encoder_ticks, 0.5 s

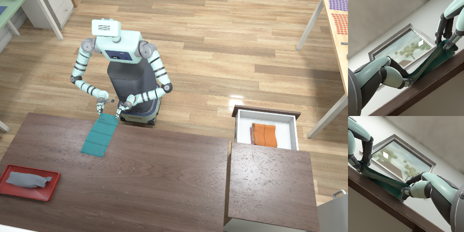R joints 48 36 -60 105 -49 -71 128, 595 -46 808, 91 26 -33, 34 0 94, 0, tips 18 49 101, 17 74 107, 4 38 105. L joints 49 43 -62 107 -48 -71 133, 603 81 809, 91 -26 -33, -34 0 -94, 0, tips 12 -32 105, 16 -43 105, 3 -41 105. Torso joints 122. Base. Camera 1416 704 2284, -51 -12 -85, -17 98 -4
2600,2462,1360,3246,1494,1241,3508,0,18,49,101,17,74,107,4,38,105,2610,2539,1347,3262,1503,1244,3565,0,12,-32,105,16,-43,105,3,-41,105,122,0,0,2048

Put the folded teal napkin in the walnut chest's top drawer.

2609,2465,1353,3257,1512,1227,3502,25,13,19,105,17,60,106,4,60,106,2611,2540,1348,3263,1504,1244,3564,0,14,-49,98,16,-32,100,4,-36,103,122,0,0,2048
